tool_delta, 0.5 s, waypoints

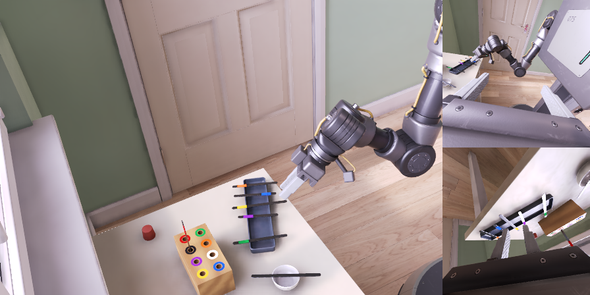R 44 871 875, -66 75 -8, -14 -23 -96, 28. L 385 659 565, -17 27 95, 98 -4 19, 110. Camera 948, -8 63 77, 99 13 0

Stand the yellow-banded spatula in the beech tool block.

R517476495505498466500 L500500500
